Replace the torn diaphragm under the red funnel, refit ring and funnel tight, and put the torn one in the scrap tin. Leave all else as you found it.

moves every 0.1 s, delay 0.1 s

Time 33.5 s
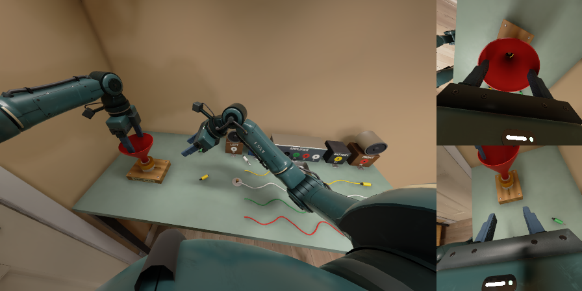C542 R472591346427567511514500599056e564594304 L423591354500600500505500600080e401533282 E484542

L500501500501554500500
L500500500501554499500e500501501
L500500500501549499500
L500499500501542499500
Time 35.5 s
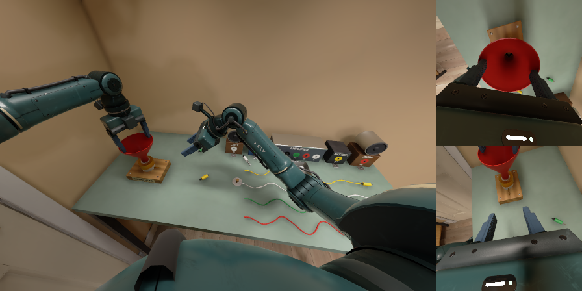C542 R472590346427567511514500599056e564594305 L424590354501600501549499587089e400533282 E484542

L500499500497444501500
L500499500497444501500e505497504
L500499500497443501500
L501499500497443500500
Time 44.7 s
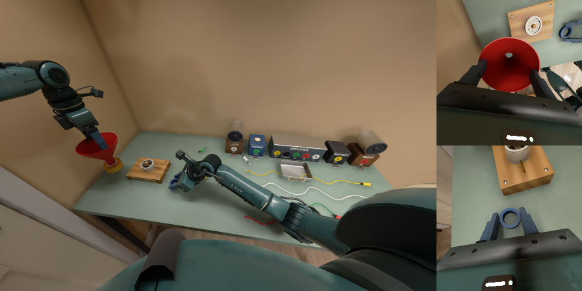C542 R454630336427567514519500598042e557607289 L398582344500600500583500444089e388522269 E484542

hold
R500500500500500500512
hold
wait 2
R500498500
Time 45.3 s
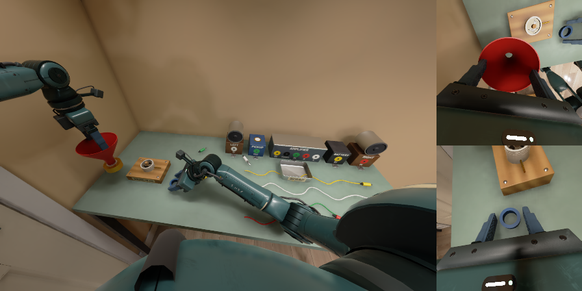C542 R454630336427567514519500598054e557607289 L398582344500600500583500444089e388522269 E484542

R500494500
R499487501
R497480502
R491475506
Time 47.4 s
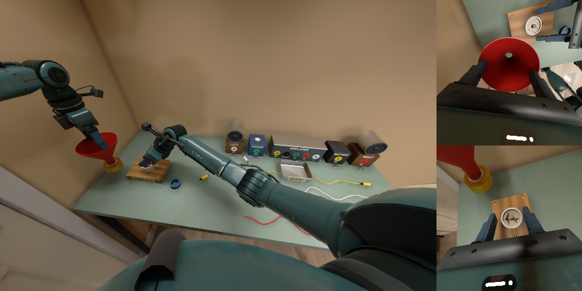C542 R424613352427567511515500599047e525588304 L398582344500600500583500444089e388522269 E484542

R497507500
R497509501
R497509501
R497506500
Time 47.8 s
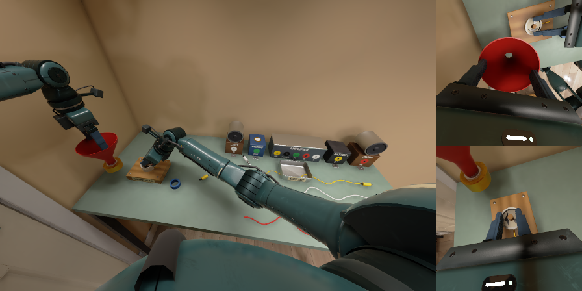C542 R423616353427567511515500599026e525588304 L398582344500600500583500444089e388522269 E484542

R498503500
R499501500
hold
hold
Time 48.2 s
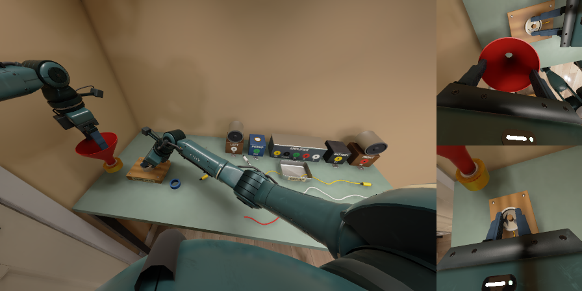C542 R422618353427567511515500599026e524587304 L398582344500600500583500444089e388522269 E484542

R500500500500500500482
hold
hold
hold
hold
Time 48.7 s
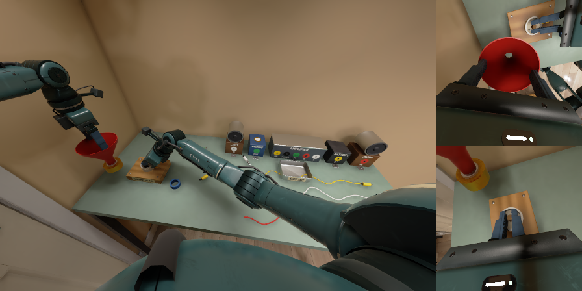C542 R422618353427567511515500599011e524587304 L398582344500600500583500444089e388522269 E484542

R500498500
R500496500500500500497
R501492500
R504489500
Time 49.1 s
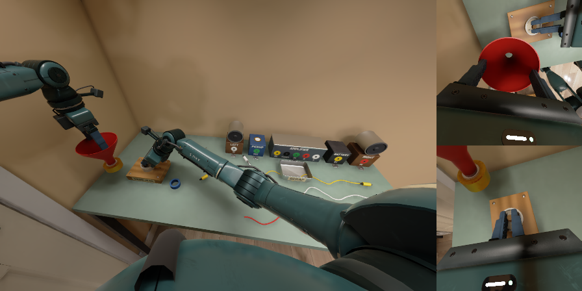C542 R422616353427567511515500599011e524587304 L398582344500600500583500444089e388522269 E484542

R512488500500502500500
R522490500500503500500
R535493500500505500500
R546496500500507500500e538521494
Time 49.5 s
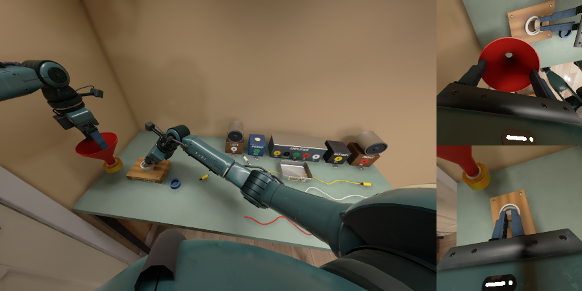C542 R429612353427567513518500598011e529589305 L398582344500600500583500444089e388522269 E484542

R554499499500508499500e543522490
R557501499499509499500
R558501500499510500500
R559501500500510500500
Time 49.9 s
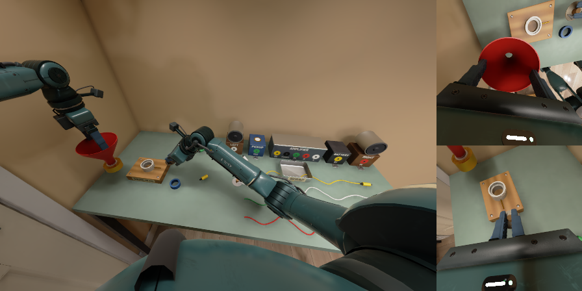C542 R455612352430568524532500595011e552599300 L398582344500600500583500444089e388522269 E484542

R559501500500511500500
R559501500500511500500e543509481
R559501500499512499500e542506479
R559501500499512499500e542502478
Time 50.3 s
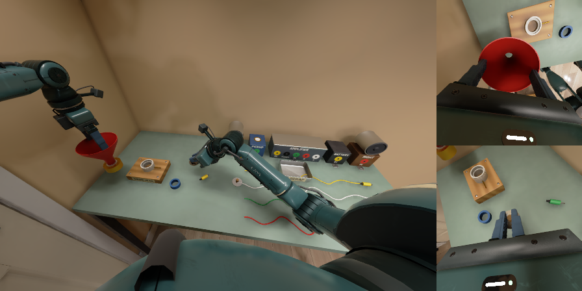C542 R477611352434568533545500589011e567602294 L398582344500600500583500444089e388522269 E484542

R559500501500513500500e542499476
R560501501500514500500e541497474
R560501501500514499500e539495473
R559501500499514499500
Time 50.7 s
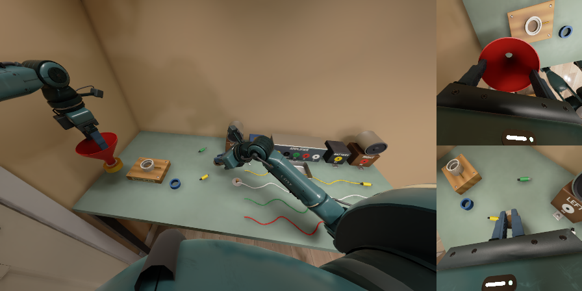C542 R506612352444568546564500577011e589602281 L398582344500600500583500444089e388522269 E484542

R559501500499515500500
R560500500500516500500
R560500500500516499500
R560501500500516499500
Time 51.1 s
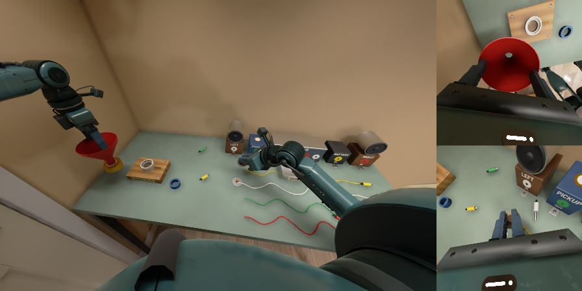C542 R528612352454569556578500563011e600599271 L398582344500600500583500444089e388522269 E484542

R560501500500517500500
R561501500500517500500
R561501500499517499500
R560501500499517499500
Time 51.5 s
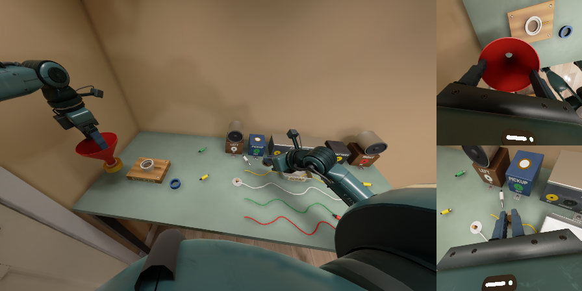C542 R554612352469569565591500542011e610593257 L398582344500600500583500444089e388522269 E484542

R557503500500515500500
R553505499500512500500
R544507499500508499500
R534508500500505499500
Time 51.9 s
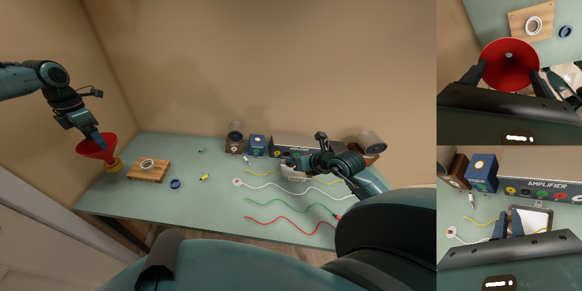C542 R579613351483569570597500523011e612590243 L398582344500600500583500444089e388522269 E484542

R522507500
R513504500500501500500
R506503500
R502501500
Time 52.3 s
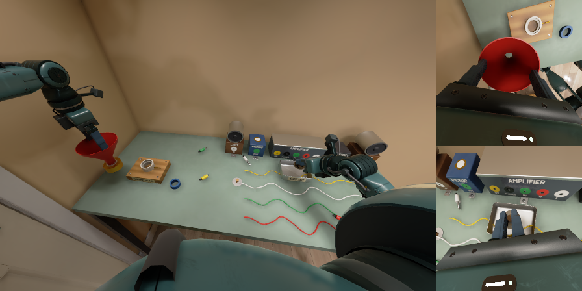C542 R586615351485570570598500521011e612590241 L398582344500600500583500444089e388522269 E484542

hold
hold
R499504501
R497510502
R497517502
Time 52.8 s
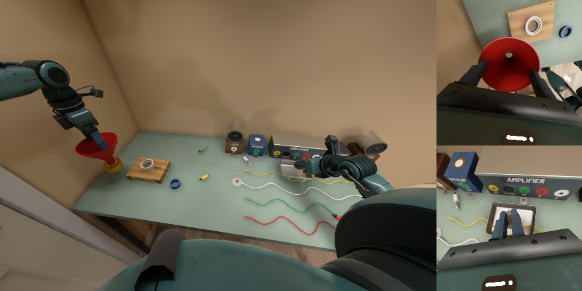C542 R585617351485570570598500521011e612590241 L398582344500600500583500444089e388522269 E484542

R497522501
R498523501
R499521501
R499514501
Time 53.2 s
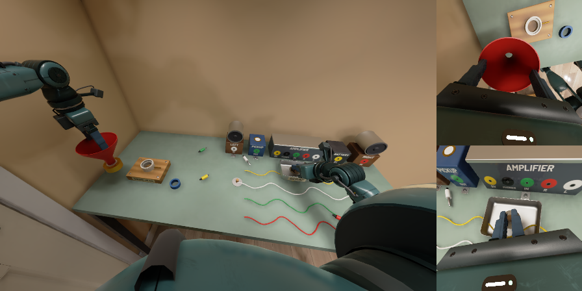C542 R584627352485570570598500521011e609593240 L398582344500600500583500444089e388522269 E484542

R500507500
hold
hold
hold
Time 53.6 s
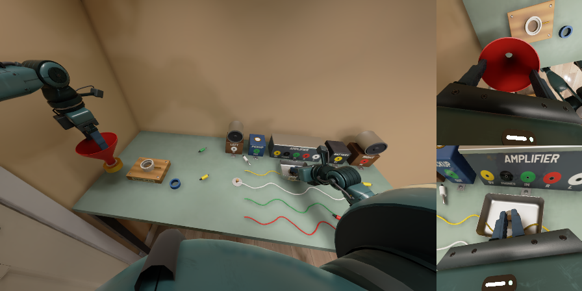C542 R584629352485570570598500521011e609594240 L398582344500600500583500444089e388522269 E484542

R500500500500500500523
hold
hold
hold
hold
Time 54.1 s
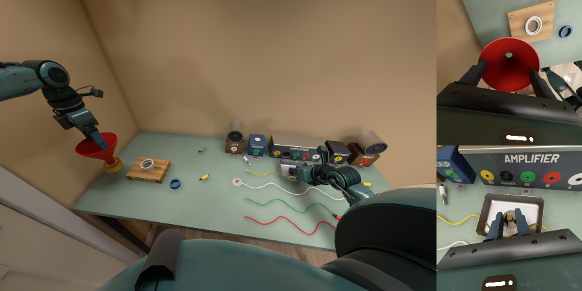C542 R584629352485570570598500521029e609594240 L398582344500600500583500444089e388522269 E484542

hold
R500497500
R500493500
R498487500
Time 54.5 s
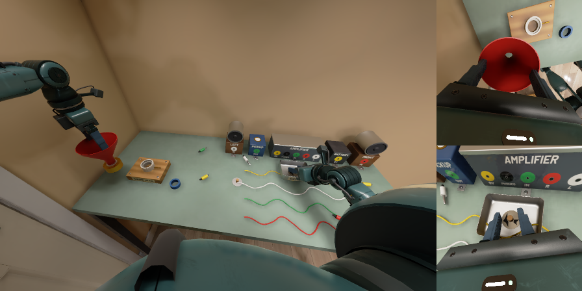C542 R584627352485570570598500521034e609594240 L398582344500600500583500444089e388522269 E484542

R495480499500499500500
R487476497500496500500
R476479494500492500500
R463486492500488500500
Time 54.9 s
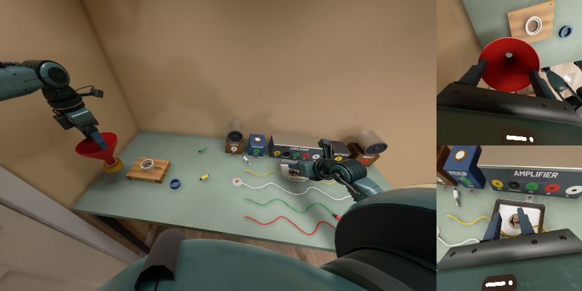C542 R579618351481570569596500527034e611591242 L398582344500600500583500444089e388522269 E484542

R452493489500484500500
R445498487500481500500e505495513
R443500486499480500500
R444500486499480500500
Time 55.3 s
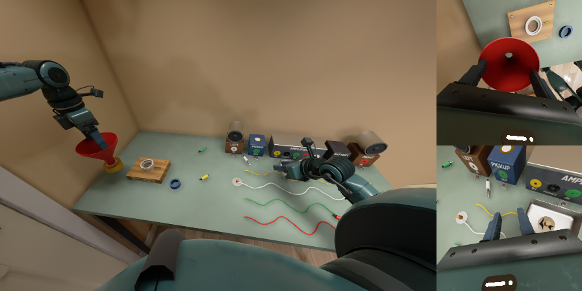C542 R557617346464570562586500550034e613590247 L398582344500600500583500444089e388522269 E484542

R445500486500480500500
R447501487500481500500
R450503488500484500500
R457506490500488500500
